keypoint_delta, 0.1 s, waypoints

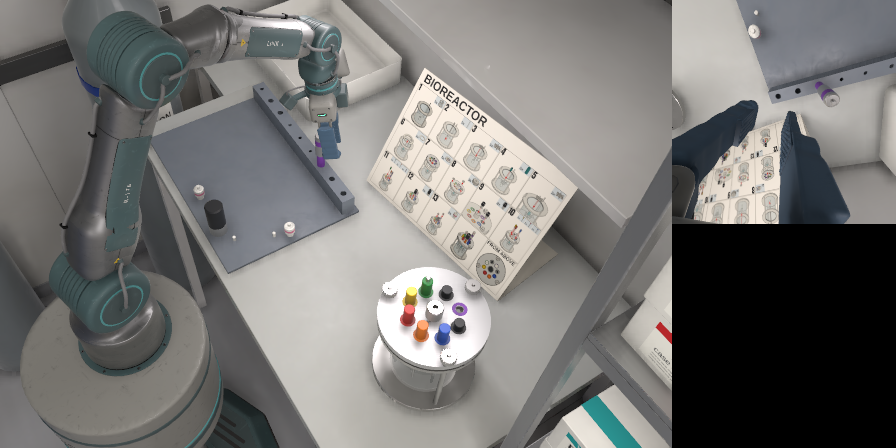R -7 1016 986, 13 99 -2, 4 2 100, 34. Base. Camera 1223, 0 80 60, 100 0 0

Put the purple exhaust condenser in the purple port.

R474516578497501508492500499 B500500500
